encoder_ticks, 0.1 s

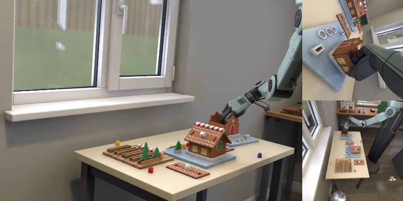R joints 88 41 46 50 -97 -145, 273 -609 73, 44 -33 -84, 67 74 5, 12, tips 19 40 149, 31 70 150, 8 71 150, -13 51 68. Torso joints 688. Base. Camera 524 1464 501, 8 -98 -17, -99 -9 8
3049,2519,2571,2612,943,403,12,19,40,149,31,70,150,8,71,150,-13,51,68,688,0,0,2048

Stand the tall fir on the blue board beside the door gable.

3049,2519,2571,2612,943,403,20,19,36,148,30,75,150,8,74,150,-13,50,75,688,0,0,2048
